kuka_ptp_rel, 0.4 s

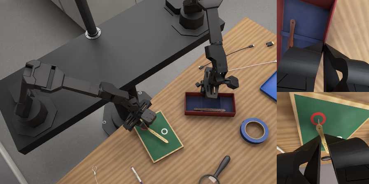R joints 53 30 91 -24 38 50, 426 -71 55, 44 16 -89, -34 94 0, 8. L joints 27 28 93 14 63 71, 434 234 45, -14 -17 -98, -78 62 0, 2. Camera 807 -236 1147, -44 18 -88, 55 83 -10

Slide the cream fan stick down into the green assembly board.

R: PTP_REL {A1 -0.01, A2 0.34, A3 0.12, A4 -0.33, A5 -0.42, A6 0.50}
R: GRIP(2.8)
L: GRIP(0.0)
